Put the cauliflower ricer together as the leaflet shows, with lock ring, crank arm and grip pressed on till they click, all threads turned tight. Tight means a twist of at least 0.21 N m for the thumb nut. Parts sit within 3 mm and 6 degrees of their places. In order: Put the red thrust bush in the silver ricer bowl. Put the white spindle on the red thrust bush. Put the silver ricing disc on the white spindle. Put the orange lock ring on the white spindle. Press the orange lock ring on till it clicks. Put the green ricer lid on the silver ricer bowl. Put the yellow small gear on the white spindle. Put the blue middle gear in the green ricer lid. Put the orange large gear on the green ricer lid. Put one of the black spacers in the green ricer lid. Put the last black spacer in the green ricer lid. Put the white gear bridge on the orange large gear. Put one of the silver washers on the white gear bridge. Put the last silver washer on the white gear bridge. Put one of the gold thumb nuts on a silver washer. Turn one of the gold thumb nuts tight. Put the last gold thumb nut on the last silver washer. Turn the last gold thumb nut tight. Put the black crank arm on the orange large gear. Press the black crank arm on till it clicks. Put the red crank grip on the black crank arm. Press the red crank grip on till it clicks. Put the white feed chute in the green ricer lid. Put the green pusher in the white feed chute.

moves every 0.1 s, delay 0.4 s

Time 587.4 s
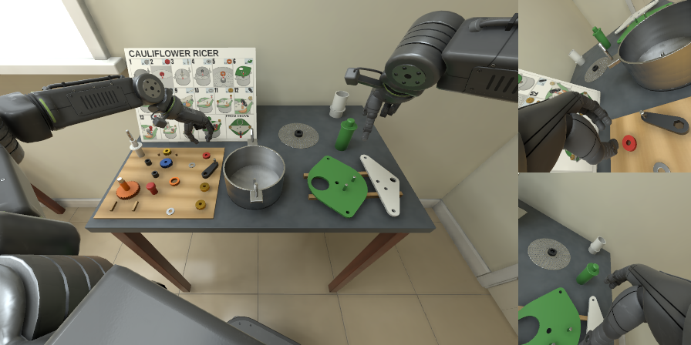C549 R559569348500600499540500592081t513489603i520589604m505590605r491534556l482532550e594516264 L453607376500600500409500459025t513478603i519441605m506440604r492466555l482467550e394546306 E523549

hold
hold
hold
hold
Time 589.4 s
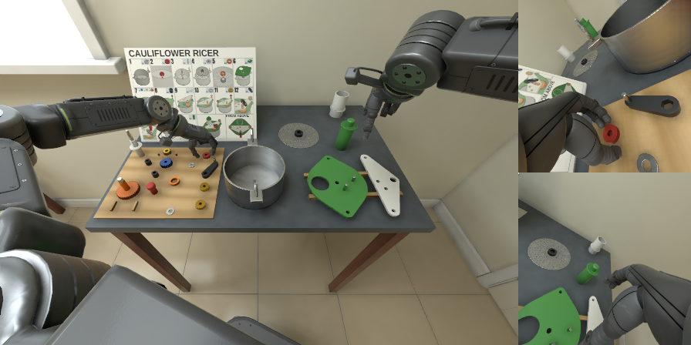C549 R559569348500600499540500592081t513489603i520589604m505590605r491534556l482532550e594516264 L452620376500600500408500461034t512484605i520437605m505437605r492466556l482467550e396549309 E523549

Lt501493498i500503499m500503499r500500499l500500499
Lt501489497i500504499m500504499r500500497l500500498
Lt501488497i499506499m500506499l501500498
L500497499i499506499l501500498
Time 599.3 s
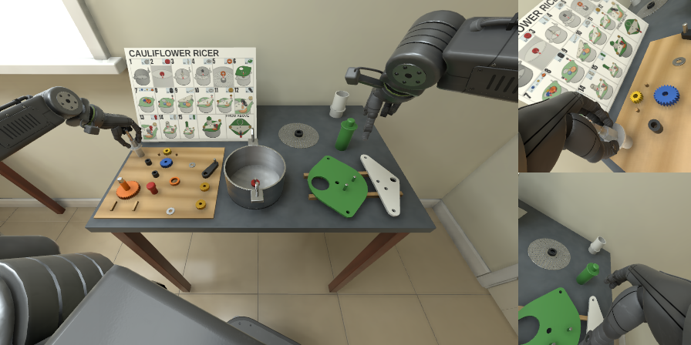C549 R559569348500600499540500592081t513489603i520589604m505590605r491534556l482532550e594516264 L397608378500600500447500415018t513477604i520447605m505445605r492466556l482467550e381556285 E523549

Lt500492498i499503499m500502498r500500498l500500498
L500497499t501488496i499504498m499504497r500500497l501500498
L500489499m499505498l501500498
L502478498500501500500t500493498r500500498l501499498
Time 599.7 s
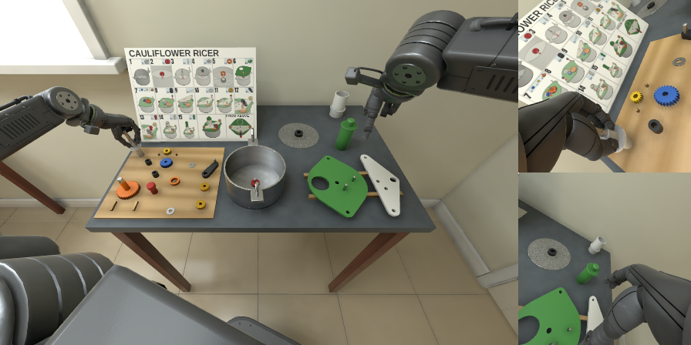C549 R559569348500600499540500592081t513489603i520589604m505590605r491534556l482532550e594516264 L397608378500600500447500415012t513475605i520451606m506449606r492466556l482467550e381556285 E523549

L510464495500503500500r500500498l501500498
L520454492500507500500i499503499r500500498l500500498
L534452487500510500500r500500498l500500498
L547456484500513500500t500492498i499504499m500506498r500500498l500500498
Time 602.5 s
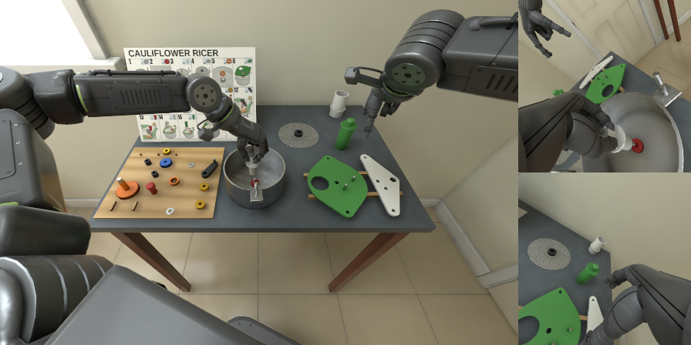C549 R559569348500600499540500592081t513489603i520589604m505590605r491534556l482532550e594516264 L494596346500600500400500496009t513473604i519452605m505450605r491464547l482465543e405540315 E523549

L500499499500501500500
L501500498501503501500
L502502498501506502500
L503504497502507502500
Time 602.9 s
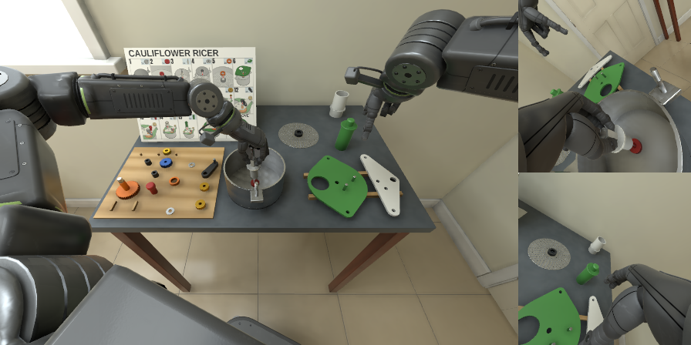C549 R559569348500600499540500592081t513489603i520589604m505590605r491534556l482532550e594516264 L494598346500600500400500496010t512473604i520452605m505449605r491464547l482465543e405540316 E523549

L503505497502507502500
L502507497
L501509498
L501511499
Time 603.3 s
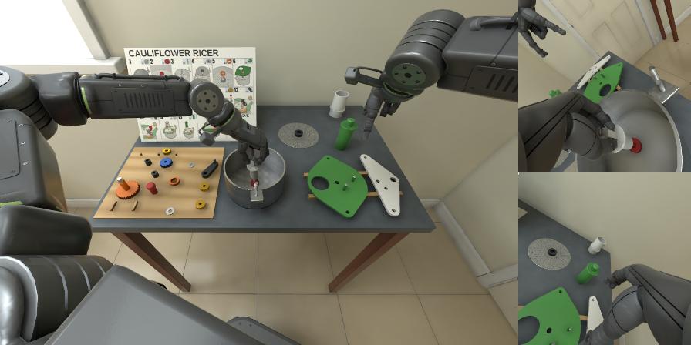C549 R559569348500600499540500592081t513489603i520589604m505590605r491534556l482532550e594516264 L494598346499600501400499499010t512473604i520452605m505449605r491464547l482465543e406540316 E523549

L501511499
L500512499
L500511498
L500508498
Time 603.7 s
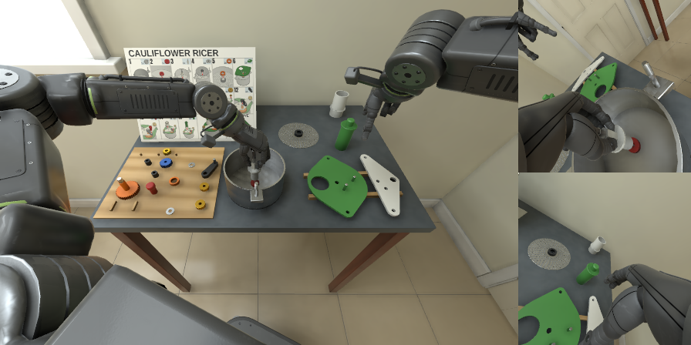C549 R559569348500600499540500592081t513489603i520589604m505590605r491534556l482532550e594516264 L495600346498600502400498505010t512473604i520452605m505449605r491464547l482465543e407541317 E523549

hold
hold
hold
hold
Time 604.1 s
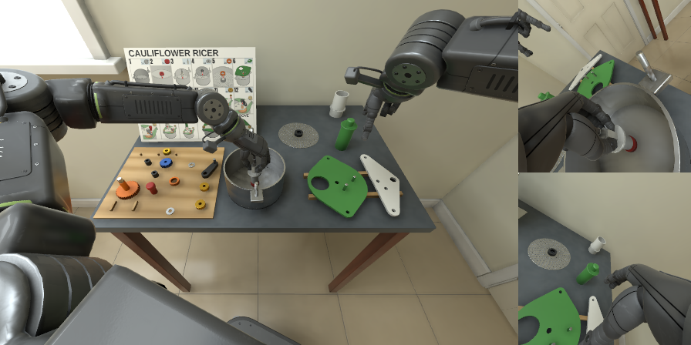C549 R559569348500600499540500592081t513489603i520589604m505590605r491534556l482532550e594516264 L495604346498600502400498505010t512473604i520452605m505449605r491464547l482465543e408542318 E523549

hold
L500500499t501493498
L500501499
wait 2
L500500499
Lt500498500i500501500m500502500
Lt500501500i500499500m500499500
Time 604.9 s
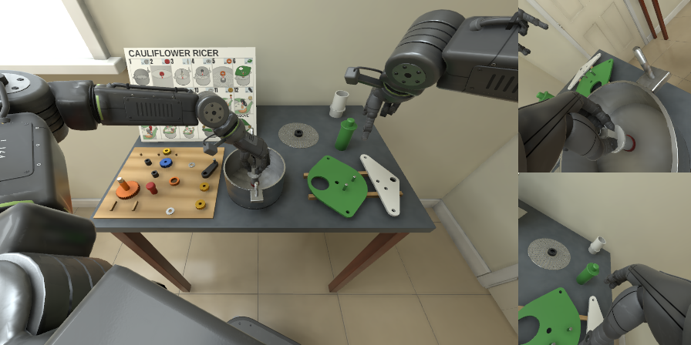C549 R559569348500600499540500592081t513489603i520589604m505590605r491534556l482532550e594516264 L495606346498600503400498505010t512473604i520452605m505450605r491464547l482465543e408543318 E523549

Lt500501500i500498500m500498500
Lt500502500i500498500m500498500
L501499499t500502500i500497500m500497500
Lt500506500i500493500m500494500r500501501l500500501
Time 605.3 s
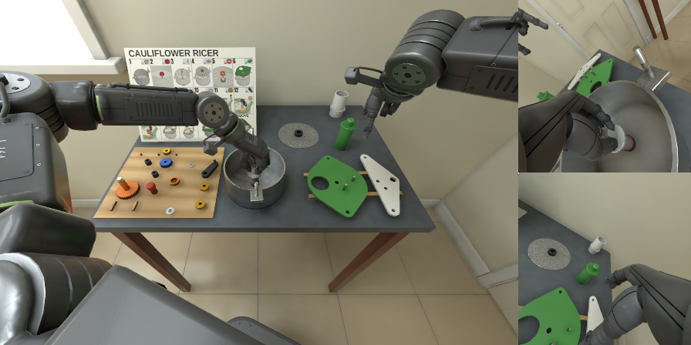C549 R559569348500600499540500592081t513489603i520589604m505590605r491534556l482532550e594516264 L495605346498600503400498505011t513474604i520452605m505449606r491464547l482465543e408543318 E523549

Lt500508500i500489500m500491500r500502503l501502502
Li500490500r500501505l500501503
Ll501502504
Lr500500502l500501505
L500495499r500500502
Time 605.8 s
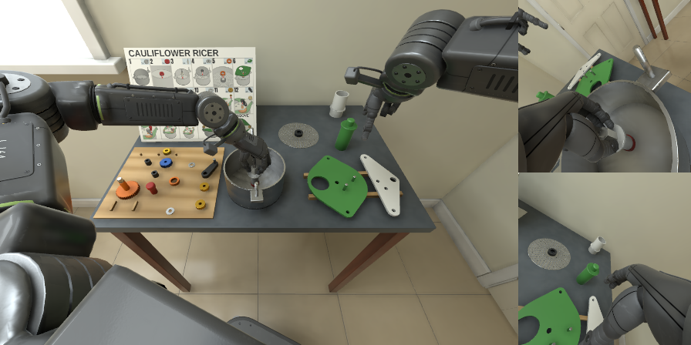C549 R559569348500600499540500592081t513489603i520589604m505590605r491534556l482532550e594516264 L495606346498600502400498505018t512477604i520448605m505445605r491464547l482465543e408543318 E523549

L500482499500501500500
L500467500499503500500t500504500i500496500m501496499r500500502
L499451502499507499500r500500502e501485498
L499441505499510499500t500503500m500497500
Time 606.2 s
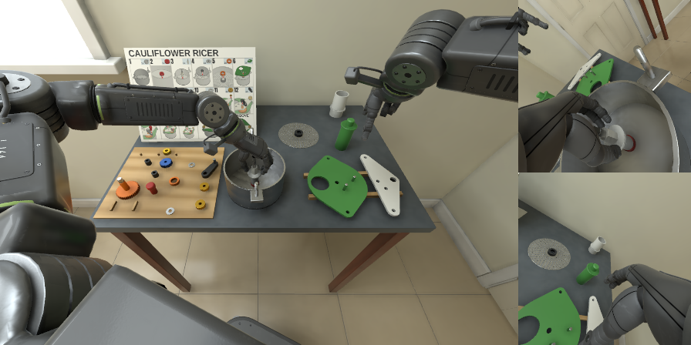C549 R559569348500600499540500592081t513489603i520589604m505590605r491534556l482532550e594516264 L495606346498600502400498505032t512483604i520438605m505438605r491466552l482468547e408543318 E523549

L498436509499512499500
L498439512498512499500r500500501
L497452512498510499500
L498466510499507499500
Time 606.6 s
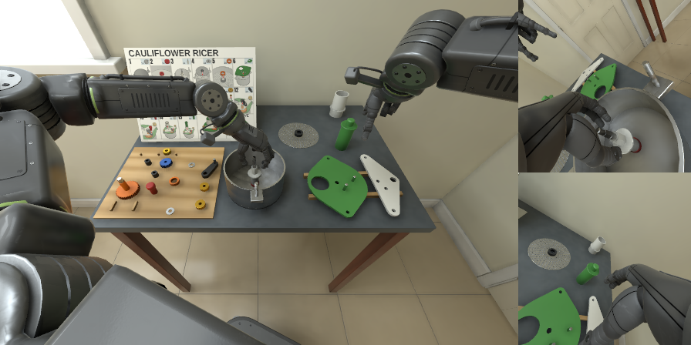C549 R559569348500600499540500592081t513489603i520589604m505590605r491534556l482532550e594516264 L495597347498600502400498508038t512486604i520435605m505435605r491466554l482468550e407541317 E523549

L498481506
L499491503500502500500
hold
hold
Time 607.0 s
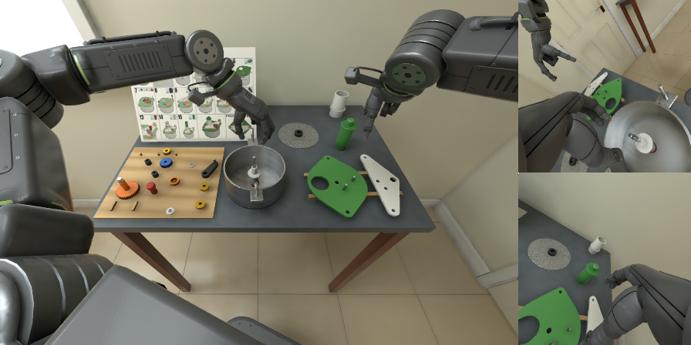C549 R559569348500600500540500592081t513489603i520589604m505590605r491534556l482532550e594516264 L494579350499600500402499520040t512487604i520434605m505434605r491466555l482468550e409536318 E523549

hold
hold
B501498504
B502494512
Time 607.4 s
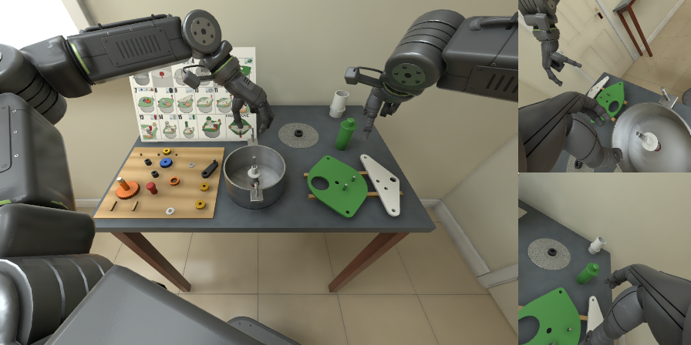C549 R559569348500600499540500592081t513489603i520589604m505590605r491534556l482532550e594516264 L493574352500600500403500524040t512487604i520434605m505434605r491466555l482468550e411535318 E523549

B504489523
B506484533
B508479543
B510475552
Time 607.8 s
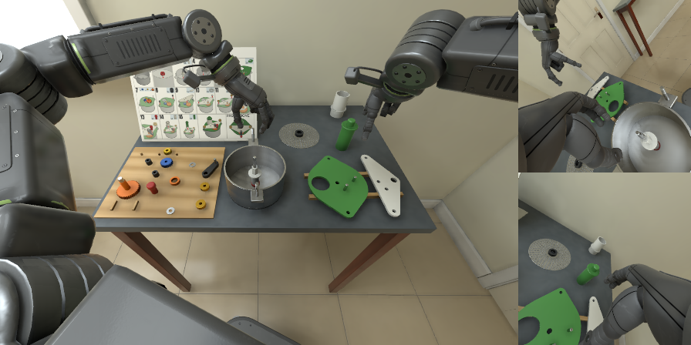C549 R559569348500600500540500592081t513489603i520589604m505590605r491534556l482532550e594516264 L493574352500600500403500524040t512487604i520434605m505434605r491466555l482468550e411535319 E523549

B512471560
B513468566
B514466572
B515464575
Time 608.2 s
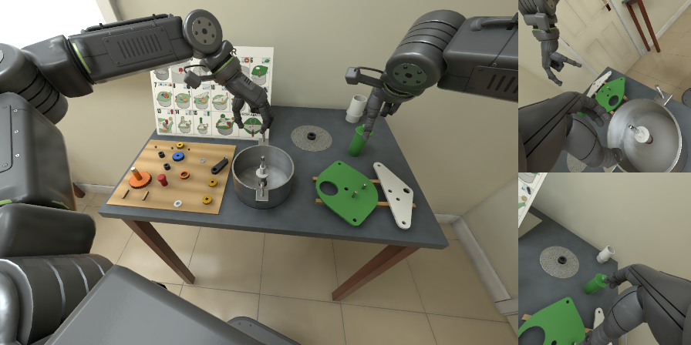C549 R559569348500600499540500592081t513489603i520589604m505590605r491534556l482532550e593516262 L494574352500600500403500524040t512487604i520434605m505434605r491466555l482468550e412535320 E523549

B516463577
B516463578
B515464577
B515465575
